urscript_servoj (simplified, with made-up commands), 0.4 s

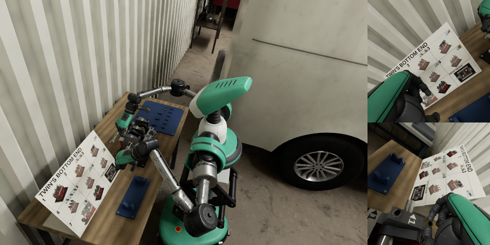R joints 99 27 -86 88 102 -60 -19, 517 47 176, 0 -1 -100, 22 98 -1, 1, tips 17 34 106, 19 58 108, 6 44 69, -10 40 61, -21 39 55. L joints 103 101 -65 134 90 -81 33, 380 339 281, -1 1 -100, -100 1 1, 22, tips 15 -21 124, 15 -72 125, 6 -43 74, -10 -40 66, -21 -39 60. Torso joints 229. Base. Camera 96 935 1112, 9 -77 -63, -96 -23 14
right: servoj([1.7316, 0.4724, -1.4923, 1.5356, 1.7777, -1.0493, -0.3337])
right: rq_move(251)
right: set_thumb([0.017, 0.034, 0.106])
right: set_index([0.019, 0.058, 0.108])
right: set_middle([0.006, 0.044, 0.069])
right: set_ring([-0.010, 0.040, 0.061])
right: set_little([-0.021, 0.039, 0.055])
left: servoj([1.7984, 1.7652, -1.1308, 2.3395, 1.5715, -1.4216, 0.5835])
left: rq_move(196)
left: set_thumb([0.015, -0.021, 0.124])
left: set_index([0.015, -0.072, 0.125])
left: set_middle([0.006, -0.043, 0.074])
left: set_ring([-0.010, -0.040, 0.066])
left: set_little([-0.021, -0.039, 0.060])
set_torso([0.229])
set_base([0.000, 0.000, 0.0000])

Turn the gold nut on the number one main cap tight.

right: servoj([1.8941, 0.4822, -1.6626, 1.7924, 1.2516, -1.0758, 0.8576])
right: rq_move(255)
right: set_thumb([0.020, 0.052, 0.097])
right: set_index([0.022, 0.041, 0.098])
right: set_middle([0.006, 0.044, 0.064])
right: set_ring([-0.010, 0.040, 0.058])
right: set_little([-0.021, 0.040, 0.052])
left: servoj([1.8005, 1.7660, -1.1287, 2.3392, 1.5734, -1.4234, 0.5823])
left: set_index([0.015, -0.073, 0.125])
left: set_middle([0.006, -0.044, 0.073])
set_base([0.000, 0.000, -0.0003])
